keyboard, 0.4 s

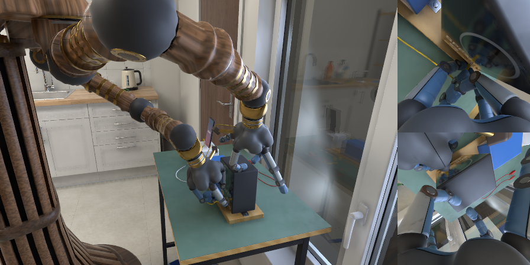R 170 385 757, 7 94 34, 83 -25 51, 24, tips 0 -22 162, 146 0 158, 0 22 163, -146 0 157. L 75 514 741, 44 89 13, 86 -46 24, 0, tips 0 -33 117, 10 7 178, 1 5 155, -13 7 179. Base. Camera 1369, 0 33 94, 100 0 0

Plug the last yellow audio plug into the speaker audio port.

R> z11 thumb 0 -1 1 L> a6 f2 s2 thumb 0 0 -1 index 6 -12 5 ring 0 -12 1
